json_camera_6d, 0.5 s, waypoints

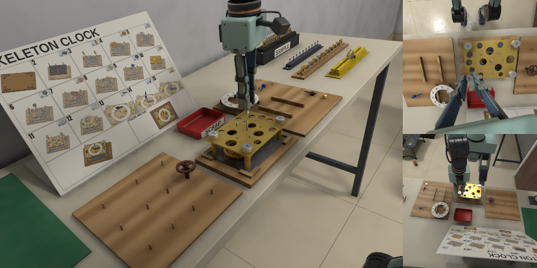R 103 -82 684, 10 84 54, -48 52 -71, 19. Base. Camera 396, -11 -84 -53
{"arm": {"position": [0.103, -0.082, 0.684], "rotation": [0.868, 0.187, -0.459, -0.485, 0.516, -0.706], "gripper": 0.019}, "base": [0.000, 0.000, 0.000]}

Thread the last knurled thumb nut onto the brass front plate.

{"arm": {"position": [0.103, -0.077, 0.687], "rotation": [0.866, 0.190, -0.462, -0.489, 0.514, -0.705], "gripper": 0.012}, "base": [0.001, 0.000, 0.000]}
